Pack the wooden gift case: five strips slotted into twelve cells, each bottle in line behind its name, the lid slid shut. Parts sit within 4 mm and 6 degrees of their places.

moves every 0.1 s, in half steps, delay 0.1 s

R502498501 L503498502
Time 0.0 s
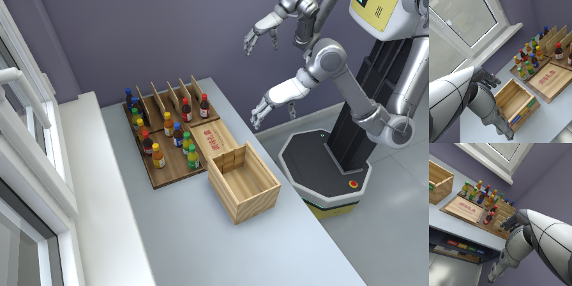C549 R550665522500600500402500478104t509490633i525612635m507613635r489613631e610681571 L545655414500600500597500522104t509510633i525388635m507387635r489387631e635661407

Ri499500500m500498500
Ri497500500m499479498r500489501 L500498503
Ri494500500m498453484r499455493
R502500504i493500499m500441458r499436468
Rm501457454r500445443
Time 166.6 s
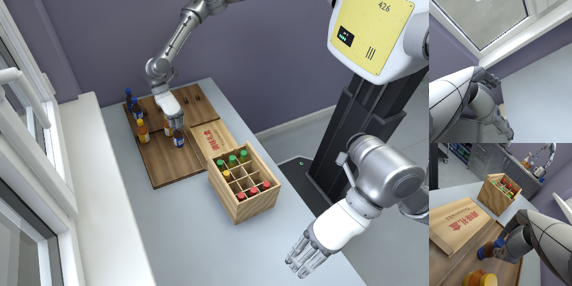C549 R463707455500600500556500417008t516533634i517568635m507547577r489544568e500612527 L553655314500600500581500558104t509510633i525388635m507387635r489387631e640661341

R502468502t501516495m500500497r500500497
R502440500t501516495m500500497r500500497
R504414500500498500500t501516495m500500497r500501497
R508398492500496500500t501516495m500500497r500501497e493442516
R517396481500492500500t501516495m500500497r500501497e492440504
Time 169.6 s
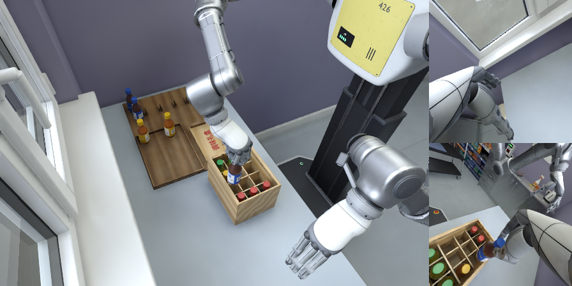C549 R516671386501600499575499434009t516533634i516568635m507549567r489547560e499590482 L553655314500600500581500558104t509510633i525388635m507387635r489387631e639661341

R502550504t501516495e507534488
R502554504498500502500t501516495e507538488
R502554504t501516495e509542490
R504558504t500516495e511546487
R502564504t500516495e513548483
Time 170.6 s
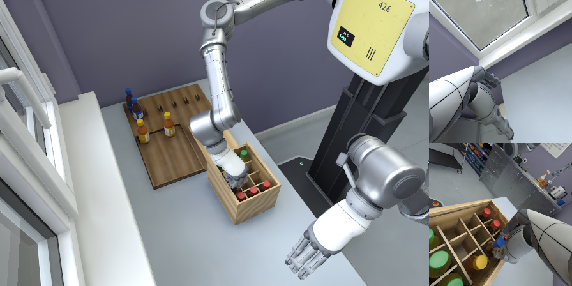C549 R516703386499600498576500435009t516533634i516568635m507549567r489547560e504611478 L553655314500600500581500558104t509510633i525388635m507387635r489387631e639661341

R502522502t500516495
Rt500516495
Rt500516495
Rt500516495
Rt500516495
R502498504t500508498i501492498
Rt500501500i500499500
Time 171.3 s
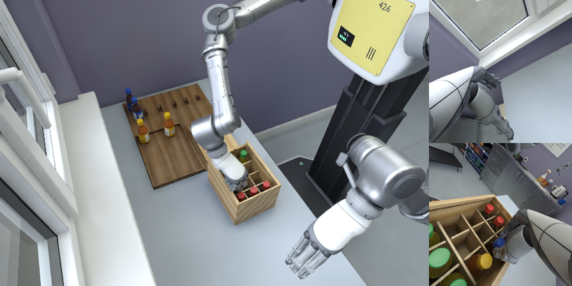C549 R516707386499600498575500434009t516533634i516568635m507549567r489547560e506615478 L553655314500600500581500558104t509510633i525388635m507387635r489387631e640661341

Rt500499500i500501500
hold
Rt500499500i500501500
hold
Rt500498500i500501500
hold
Rt500499500
Ri500501500m500499503r500499503
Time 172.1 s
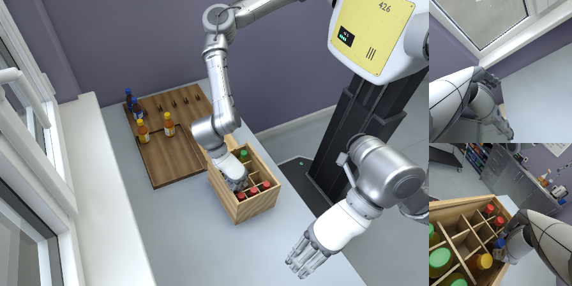C549 R516707386499600498575500434014t515530634i516571635m507549567r489547560e506615478 L553655314500600500581500558104t509510633i525388635m507387635r489387631e639661341

R502488502m500499505r500499506
R502470502t500499500i500501500m500499509
R498444506500504500500m500500506r500499506e485460511
R493420512500512498500r500498505e477438523
R480420529502522496500m500500502r500498504e472436538
R461438554502528494500m500500502e472448564
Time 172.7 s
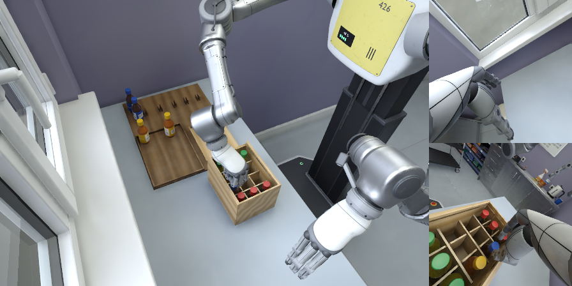C549 R516697387499600498573500431015t515529634i516572635m507547576r489545569e502606481 L553655314500600500581500558104t509510633i525388635m507387635r489387631e640661341

R444466575502530492500m500500502r500500501e477468581
R435490584502528492500m499500502r500500501e483488581
R435506588502526494500m499500502e488500575
R433508586502524494500m500500502e493504578
R433506586502524494500m500500502e498504576
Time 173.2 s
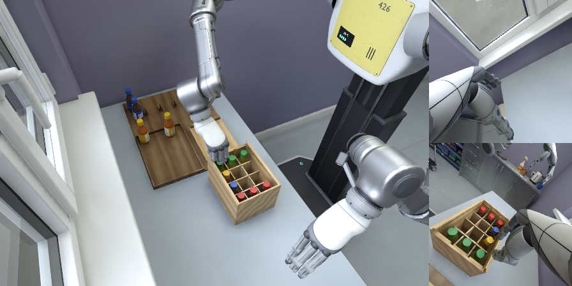C549 R501689405504600500553498415015t515529634i516572635m507547578r489544571e496597501 L553655314500600500582500558104t509510633i525388635m507387635r489387631e639661341

R435508586502524494500e500508568
R435506586502524496500e502506566
R435506586502526496500e504506562
R435508586502526494500e507506556
R435508586502524494500
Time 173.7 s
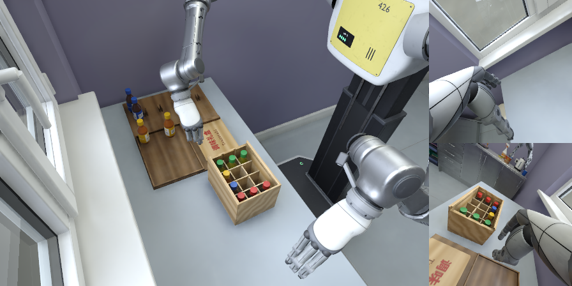C549 R483691428509600500532497405015t515529634i516572635m507547580r489544571e496597521 L553655314500600500582500558104t509510633i525388635m507387635r489387631e639661341

R435506584502524496500
R435506584502524496500
R435508584502524496500e510512537
R435508586502526494500e508508529
R435506582502524496500e507510522
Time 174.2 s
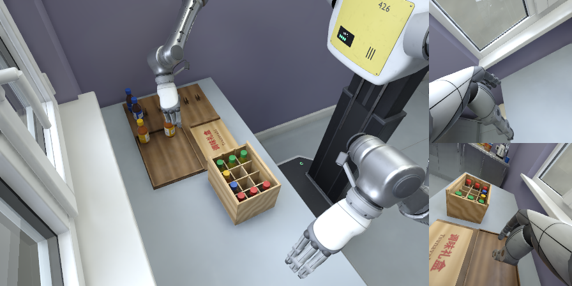C549 R466693450513599499510498400015t515529634i516572635m507547580r489544571e499599535 L553655314500600500581500558104t509510633i525388635m507387635r489387631e639661341

R441506577504522496500
R452504561502518496500
R467502544502514498500
R482502527
hold
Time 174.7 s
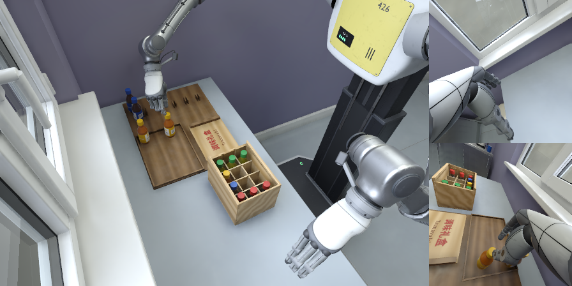C549 R451695468517598498491500400015t515529634i516572635m507547580r489544571e501602541 L553655314500600500581500558104t509510633i525388635m507387635r489387631e639661341

hold
hold
hold
hold
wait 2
R504496498
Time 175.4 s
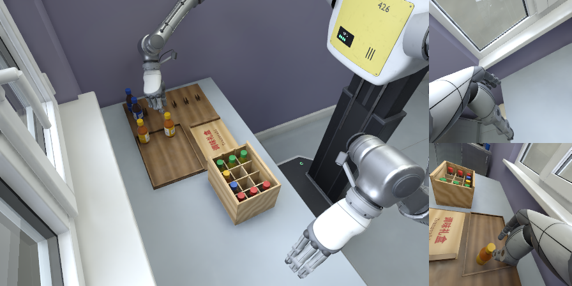C549 R450695469517599498490500400015t515529634i516572635m507547580r489544571e501602541 L553655314500600500581500558104t509510633i525388635m507387635r489387631e639661341

hold
R502498500
hold
R504500500t500498500i500502500
R506512500500502500500
R508526500
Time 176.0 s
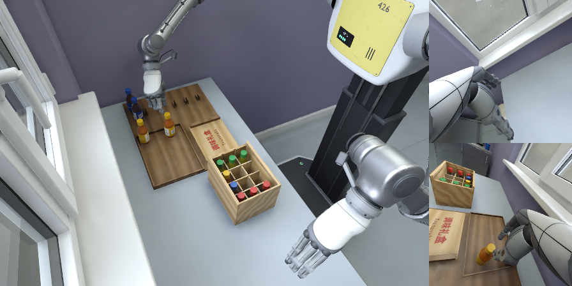C549 R450695469517599498490500400015t515529634i517573635m507547580r489544571e501602541 L553655314500600500581500558104t509510633i525388635m507387635r489387631e639661341

R508536500t500499500e499526482
R508540500e499528480
R508534500e501526484
R510526501e501524488
R506510500e499512490
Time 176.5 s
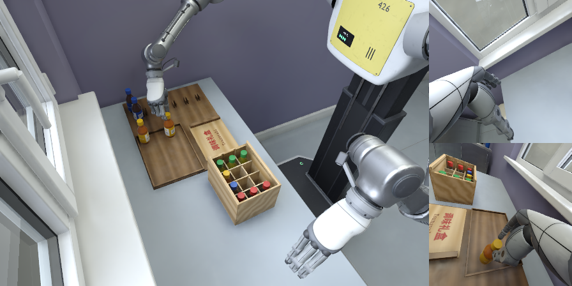C549 R452705469517598498489500401018t515527634i517574635m507547580r489544571e501607539 L553655314500600500581500558104t509510633i525388635m507387635r489387631e639661341

R504502500
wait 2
Rt500501500i499498500
Rt501505500i500495500
Rt501508500i500492500
Rt501510500i500494500
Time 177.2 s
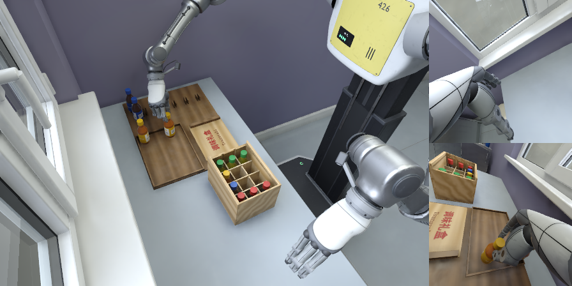C549 R452707469517599498489500401016t515528634i516572636m507547580r489544571e502608539 L553655314500600500581500558104t509510633i525388635m507387635r489387631e639661341

Rt500503500i500494500
Rt500504499i501493498m500500499r500500499
Rt500509496i502487495m500500497r500500497
Rt501517494i503483493m500500496
R502494500t501517495i502485495r500500497
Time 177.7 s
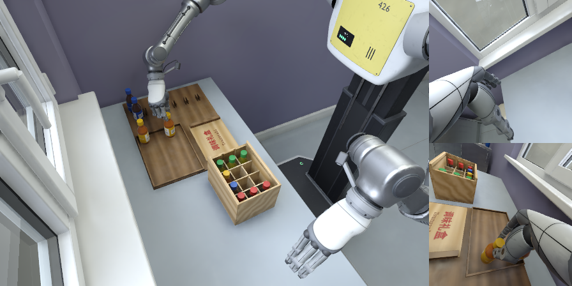C549 R452706469517599498489500401010t515531634i517567635m507547579r489544570e502608539 L553655314500600500581500558104t509510633i525388635m507387635r489387631e639661341

R502476500500498500500t501518495i502485495m500500497r500500497
R506456496500496500500t501518495m500500497r500500497
R523436483500488500500t501517495i503484495m500500497r500500497
R546428467500478500500t501517495m500500497r500501497
R565436452500476500500t501517495m500500497r500501497e490456493
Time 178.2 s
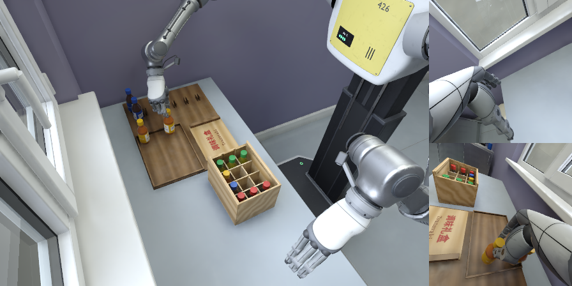C549 R454699468517599499494500400009t516533634i517567635m507547574r489544565e501603541 L553655314500600500581500558104t509510633i525388635m507387635r489387631e639661341

R580450441500476498500t501517495m500500497r500501497e491460485
R586458437500476498500t501517495m500500497e491474481
R586460433498476500500t501517495m500500497r500501498e491478477
R588462435498476500500t501517495m500501497e488478465
R588462435500476498500t501516495r500501499e488476463
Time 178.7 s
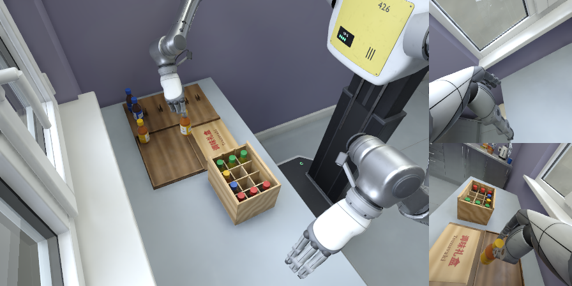C549 R474686452516599503516500401008t516533634i517567635m507548570r489545561e499592539 L553655314500600500581500558104t509510633i525388635m507387635r489387631e639661341

R586462437500476498500t501516495r500501499e488482459
R586462437500476498500t501516495e489484453
R586462435500476500500t502516495e489482447
R588464437500476500500t502516495e489486443
R588462437500478498500t502516495e491488441
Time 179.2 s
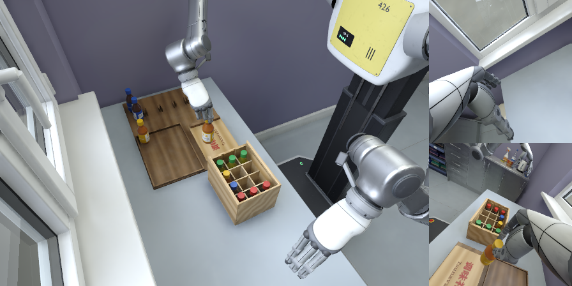C549 R497677435515599507537501407009t516533634i517567635m507549568r489546560e497586528 L553655314500600500581500558104t509510633i525388635m507387635r489387631e639661341

R586462437500478498500t502516495e494486438
R586462435498476500500t502516495e494488428
R586468437498476500500t502516495e497490422
R586480439500478498500t502516495e501500422 Le492502498
R577492444500480498500t502516495e503510422
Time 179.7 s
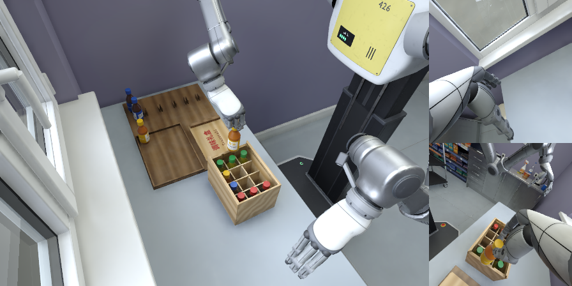C549 R519668418514599510556501417009t516533634i517567635m507549568r489546560e495581511 L553655314500600500581500558104t509510633i525388635m507387635r489387631e640660341

R558502459498484500500t502516495e504518440
R538502474498490500500t502516495e504510462
R521504491t502516495
Rt502516495
R502496504498500500500
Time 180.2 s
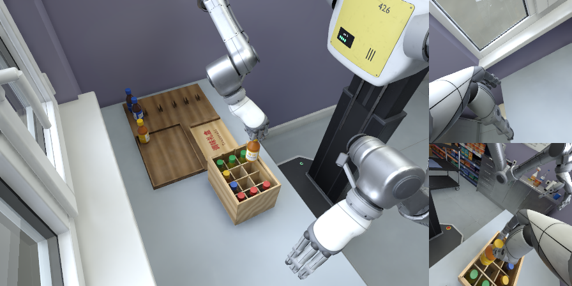C549 R533668408513598512566500425009t516533634i517567635m507549568r489546560e496582497 L553655314500600500582500558104t509510633i525388635m507387635r489387631e639661341

R500498504
hold
hold
R500502502498500500500
R500508504494500498500
